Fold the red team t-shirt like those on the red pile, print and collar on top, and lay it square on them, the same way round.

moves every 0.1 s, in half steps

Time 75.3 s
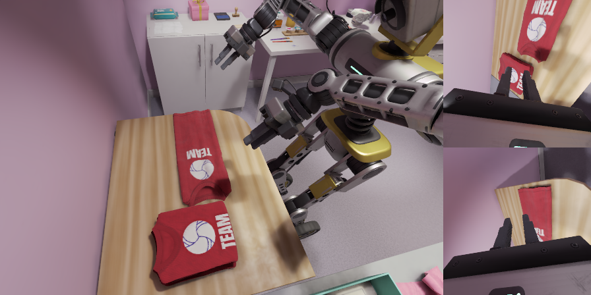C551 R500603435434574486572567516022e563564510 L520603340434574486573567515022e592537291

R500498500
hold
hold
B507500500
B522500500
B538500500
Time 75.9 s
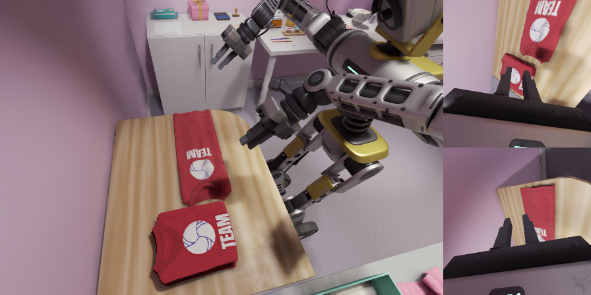C551 R497602434434574486572568516022e560564509 L517602340434574486572567515022e589537290

B549500500
B554500500
L500498500 B551500500
B542500500
B527500500
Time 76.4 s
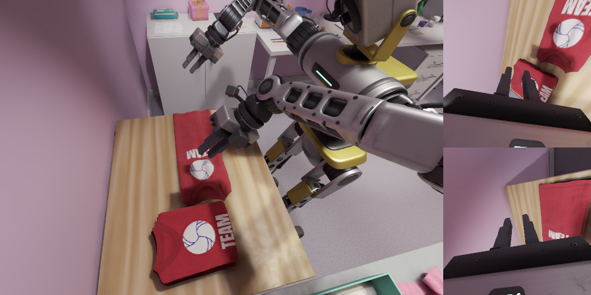C551 R469603427435574486573567516022e535564502 L490603331435574486573567515022e564537283

hold
hold
B500500500
L500500500
R497504495499498498500
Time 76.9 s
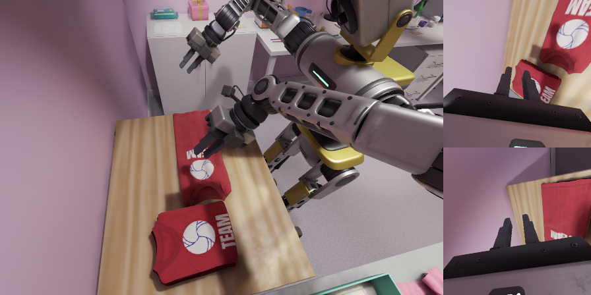C551 R468603426435574486573567516022e532564501 L488603331435574486573567515022e561537282

R503506488499496496500
R509506482498492493500
R511512474494488490500
R513514468493486488500
R519514462492482485500
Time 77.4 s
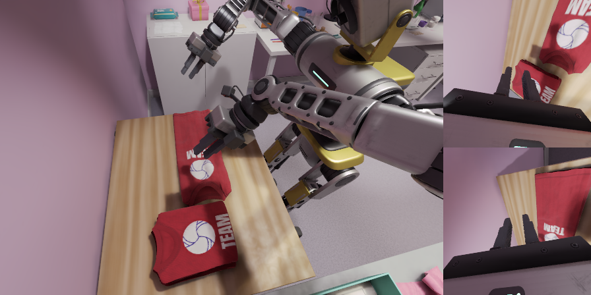C551 R471605421441578478576562519022e530563500 L489603331434574486573567515022e561537282

R521512452490480485500
R525512445486478484500
R529510439482476481500
R530504434479476480500e484484483
R532498428475476479500
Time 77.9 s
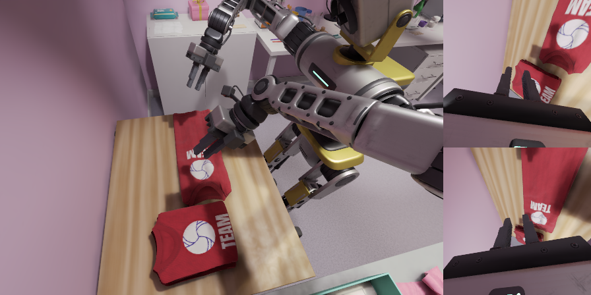C551 R478608404464581454581552528022e526561496 L489603331434574486573567515022e561537282

R533490424472476480500
R532484420468478479500e477492479
R528476418464482480500e477490477
R522466417462486481500e475496477
R516458417459488483500e474498474
